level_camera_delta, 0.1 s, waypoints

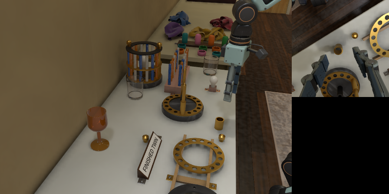R 302 489 867, 0 100 0, -51 0 -86, 58. Base. Camera 669, 0 51 86, 100 0 0

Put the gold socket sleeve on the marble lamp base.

R488544522500496501500
